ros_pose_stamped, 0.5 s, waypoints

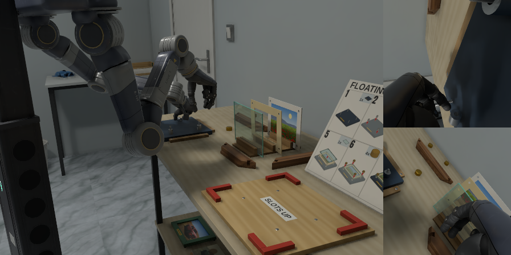R 422 -221 174, 0 0 -100, 100 0 0, 40, tips 15 20 124, 24 74 125, 6 74 125, -10 41 66, -22 39 60. L 613 127 38, 9 73 -68, -99 13 1, 16, tips 15 -26 124, 15 -69 126, 6 -44 74, -10 -40 67, -21 -39 59. Base. Camera -408 -1115 463, 63 72 -28, 74 -67 -5
right_pose: {position: {x: 0.4217, y: -0.2207, z: 0.1741}, orientation: {x: 0.708, y: 0.706, z: -0.001, w: 0.000}}
right_gripper: {position: 0.0397}
right_thumb: {thumb_x: 0.0145, thumb_y: 0.0195, thumb_z: 0.1243}
right_index: {index_x: 0.0242, index_y: 0.0745, index_z: 0.1252}
right_middle: {middle_x: 0.0064, middle_y: 0.0739, middle_z: 0.1249}
right_ring: {ring_x: -0.0102, ring_y: 0.0407, ring_z: 0.0662}
right_little: {little_x: -0.0217, little_y: 0.0387, little_z: 0.0597}
left_pose: {position: {x: 0.6128, y: 0.1274, z: 0.0378}, orientation: {x: -0.605, y: 0.689, z: 0.266, w: 0.298}}
left_gripper: {position: 0.0156}
left_thumb: {thumb_x: 0.0152, thumb_y: -0.0257, thumb_z: 0.1240}
left_index: {index_x: 0.0150, index_y: -0.0689, index_z: 0.1257}
left_middle: {middle_x: 0.0059, middle_y: -0.0437, middle_z: 0.0739}
left_ring: {ring_x: -0.0099, ring_y: -0.0402, ring_z: 0.0665}
left_little: {little_x: -0.0212, little_y: -0.0395, little_z: 0.0593}
base: {forward: 0.0000, left: 0.0000, turn_left: 0.000}

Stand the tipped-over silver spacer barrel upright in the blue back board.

right_pose: {position: {x: 0.4216, y: -0.2206, z: 0.1742}, orientation: {x: 0.708, y: 0.706, z: -0.001, w: 0.001}}
right_gripper: {position: 0.0394}
right_thumb: {thumb_x: 0.0147, thumb_y: 0.0196, thumb_z: 0.1243}
right_index: {index_x: 0.0242, index_y: 0.0738, index_z: 0.1251}
right_middle: {middle_x: 0.0064, middle_y: 0.0740, middle_z: 0.1248}
right_ring: {ring_x: -0.0102, ring_y: 0.0407, ring_z: 0.0657}
right_little: {little_x: -0.0215, little_y: 0.0387, little_z: 0.0598}
left_pose: {position: {x: 0.6127, y: 0.1266, z: 0.0307}, orientation: {x: -0.605, y: 0.689, z: 0.266, w: 0.299}}
left_gripper: {position: 0.0154}
left_thumb: {thumb_x: 0.0153, thumb_y: -0.0255, thumb_z: 0.1240}
left_index: {index_x: 0.0156, index_y: -0.0681, index_z: 0.1249}
left_middle: {middle_x: 0.0058, middle_y: -0.0437, middle_z: 0.0739}
left_ring: {ring_x: -0.0102, ring_y: -0.0402, ring_z: 0.0658}
left_little: {little_x: -0.0209, little_y: -0.0395, little_z: 0.0593}
